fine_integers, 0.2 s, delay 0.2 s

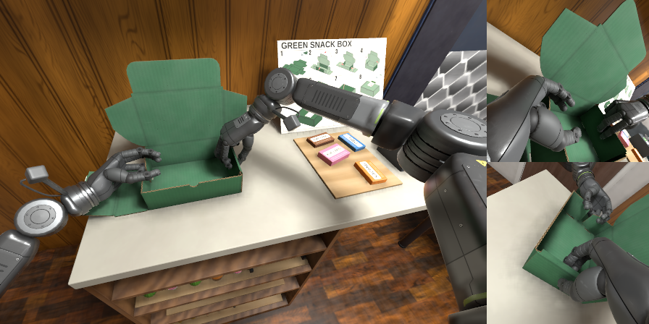R 562 -118 53, 1 3 -100, -3 100 3, 9, tips 17 40 124, 24 64 125, 6 64 122, -10 43 56, -22 42 51. L 563 82 80, 1 -100 -9, -100 -1 -5, 35, tips 15 -22 124, 24 -71 126, 6 -72 125, -10 -40 66, -22 -40 59. Base. Head -14 34. Camera 154 -22 448, 70 -20 -69, -24 -97 4
56158,-11845,5311,-406,31330,510,871,1718,4012,12388,2390,6397,12497,578,6369,12175,-1045,4256,5563,-2212,4189,5089,56259,8181,8023,12576,-13123,12080,3464,1491,-2204,12410,2410,-7146,12574,633,-7191,12502,-990,-4041,6620,-2152,-3960,5909,0,0,0,-2493,6007

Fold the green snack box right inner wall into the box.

56322,-11836,3784,-358,31227,-2913,0,1888,5306,11852,2251,5596,12211,516,5651,11849,-1067,4281,5534,-2172,4186,5085,56562,8280,5845,12751,-12527,11511,3838,1312,-2115,12402,2412,-7140,12576,-72,-7727,12561,-1000,-4103,6568,-2132,-3957,5907,2,1,3,-2486,6006
